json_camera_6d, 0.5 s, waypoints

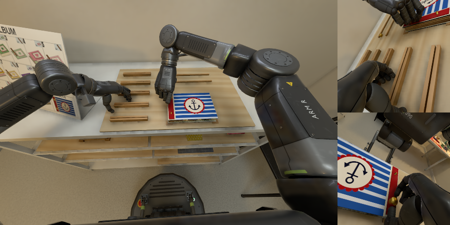R 4 -61 499, -1 57 82, -20 81 -56, 13, tips 17 27 106, 17 67 108, 6 43 74, -9 40 66, -21 39 60. L -210 -34 491, -1 56 83, -67 61 -42, 69, tips 15 -5 124, 21 -89 125, 5 -89 125, -13 -89 122, -27 -92 108. Base. Head -3 47. Camera 1269, 1 -57 -82
{"right": {"position": [0.004, -0.061, 0.499], "rotation": [0.980, 0.168, -0.104, -0.197, 0.806, -0.558], "gripper": 0.013, "thumb": [0.017, 0.027, 0.106], "index": [0.017, 0.067, 0.108], "middle": [0.006, 0.043, 0.074], "ring": [-0.009, 0.040, 0.066], "little": [-0.021, 0.039, 0.060]}, "left": {"position": [-0.210, -0.034, 0.491], "rotation": [0.739, 0.559, -0.377, -0.674, 0.607, -0.421], "gripper": 0.069, "thumb": [0.015, -0.005, 0.124], "index": [0.021, -0.089, 0.125], "middle": [0.005, -0.089, 0.125], "ring": [-0.013, -0.089, 0.122], "little": [-0.027, -0.092, 0.108]}, "base": [0.000, 0.000, 0.000], "head": [-0.054, 0.821]}

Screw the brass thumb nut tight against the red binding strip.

{"right": {"position": [0.003, -0.061, 0.500], "rotation": [0.980, 0.168, -0.106, -0.198, 0.806, -0.557], "gripper": 0.000, "thumb": [0.018, 0.036, 0.104], "index": [0.020, 0.055, 0.104], "middle": [0.006, 0.043, 0.072], "ring": [-0.010, 0.041, 0.064], "little": [-0.021, 0.039, 0.058]}, "left": {"position": [-0.211, -0.031, 0.495], "rotation": [0.734, 0.563, -0.380, -0.679, 0.602, -0.420], "gripper": 0.069, "thumb": [0.016, -0.006, 0.124], "index": [0.021, -0.088, 0.125], "middle": [0.005, -0.089, 0.125], "ring": [-0.013, -0.089, 0.122], "little": [-0.027, -0.092, 0.109]}, "base": [0.000, 0.000, 0.000], "head": [-0.053, 0.814]}
